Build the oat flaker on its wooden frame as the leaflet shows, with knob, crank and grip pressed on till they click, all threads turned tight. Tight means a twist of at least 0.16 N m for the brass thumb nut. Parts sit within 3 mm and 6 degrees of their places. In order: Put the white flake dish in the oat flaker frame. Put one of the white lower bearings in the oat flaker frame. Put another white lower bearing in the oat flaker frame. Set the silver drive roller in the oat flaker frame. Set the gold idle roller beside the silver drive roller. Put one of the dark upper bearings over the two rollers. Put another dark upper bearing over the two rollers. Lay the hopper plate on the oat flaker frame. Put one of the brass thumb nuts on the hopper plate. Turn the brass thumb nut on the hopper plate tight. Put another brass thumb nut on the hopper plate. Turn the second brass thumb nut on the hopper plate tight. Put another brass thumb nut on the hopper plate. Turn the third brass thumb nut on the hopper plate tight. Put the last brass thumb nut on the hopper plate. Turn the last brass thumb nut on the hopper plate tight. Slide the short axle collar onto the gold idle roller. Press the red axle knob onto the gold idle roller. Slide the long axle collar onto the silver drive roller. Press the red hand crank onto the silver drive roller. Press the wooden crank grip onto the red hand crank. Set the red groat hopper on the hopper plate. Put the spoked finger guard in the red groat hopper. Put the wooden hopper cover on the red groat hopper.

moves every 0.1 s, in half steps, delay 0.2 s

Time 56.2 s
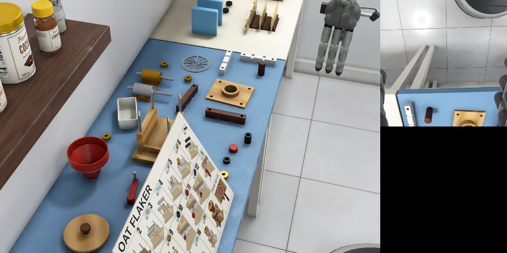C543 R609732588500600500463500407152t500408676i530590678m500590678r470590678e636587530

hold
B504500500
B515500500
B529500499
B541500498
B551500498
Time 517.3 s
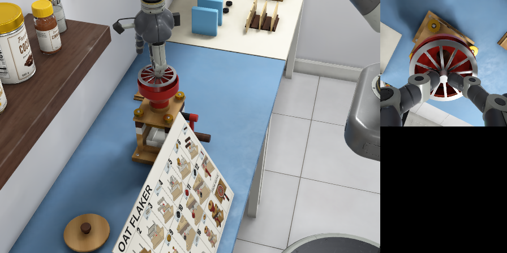C543 R476707532500600500477500597009t500483676i530599675m500515678r470599675e557597495

R500512500
R500510500
hold
hold
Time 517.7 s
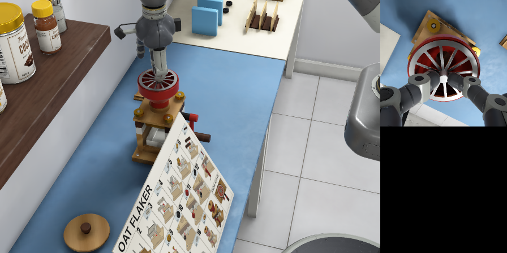C543 R475710532500600500477500597009t500483676i530599675m500515678r470599675e556598495

hold
R502508499
R502518499
R500522500
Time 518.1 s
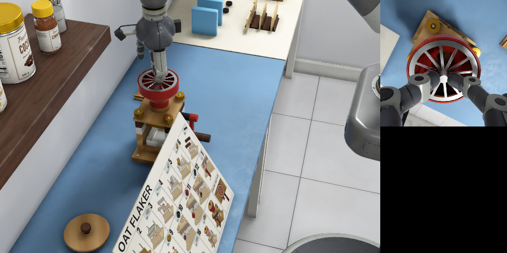C543 R476711532500600500477500597009t500483676i530599675m500515678r470599675e556598495

R498518501
R501510502
hold
hold
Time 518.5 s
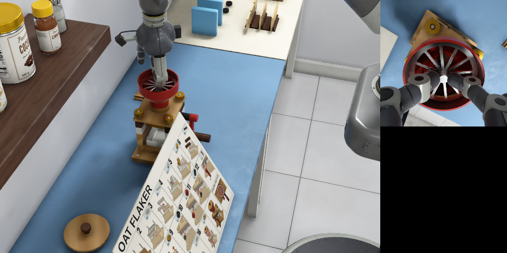C543 R476715532500600500477500597009t500483676i530599675m500515678r470599675e555600495

hold
Rt500505498m500493497
Rt500502499m500498499
Rt500499500m500501500
Rt500498500m500502500
Rt500496500m500503500
Rt500495500m500504500
Rt500493500i500512492m500506500r500512492
Rt500493500i500515491r500519488
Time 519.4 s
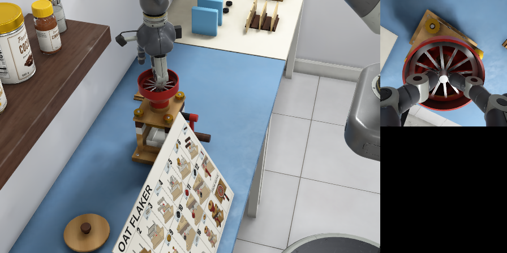C543 R476715532500600500477500597016t500479676i530599675m500519678r470599675e555600495

Rt500494500i500516490r500519487
Ri500514490r500514490
Ri500508494
Ri500505496
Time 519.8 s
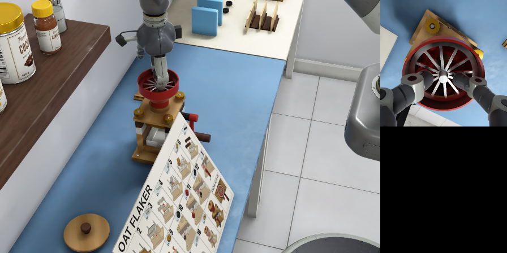C543 R476715532500600500477500597027t500472676i530617663m500523678r470618663e555600495

Rt500502500i500505496r500505496
Rr500505496
hold
R500496500t500496500m500505500
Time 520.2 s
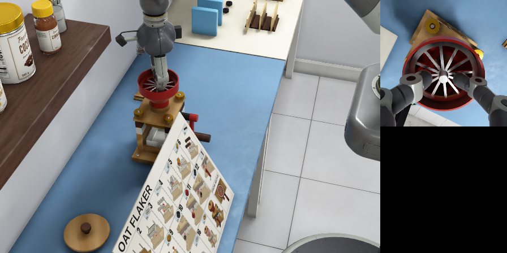C543 R476715532500600500477500597027t500473675i530623658m500523678r470623658e555600495

R500476500
R500456500r500502498e515486490
R499456498501492502500
R497466492501478502500
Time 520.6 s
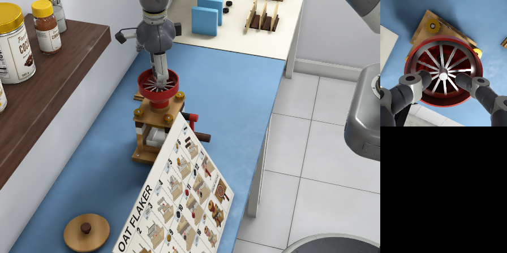C543 R476710532500600500477500597035t500470676i530624657m500528678r470623659e557598494

R491480475502458503500
R484492456506442506500
R474506429507434507500
R467518412509434506500
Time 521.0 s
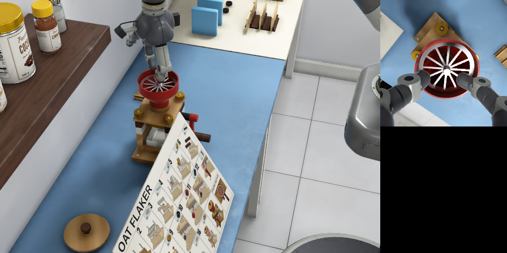C543 R474705527496600502449496586036t500469676i530625657m500528678r470623659e560595493

R466530406510434505500
R467538407510436505500
R467544412510438505500
R468548416512438504500
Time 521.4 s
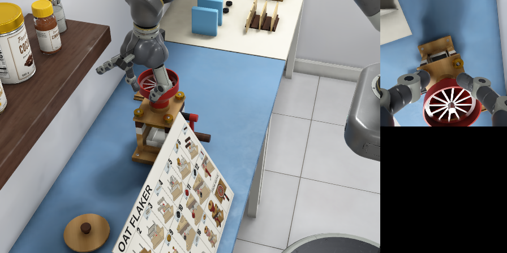C543 R465712505489599506411488545036t500469676i530625657m500528678r470623659e559596488

R465552416512438504500
R463552417511438502500
R462552418513440501500
R459552422513440501500
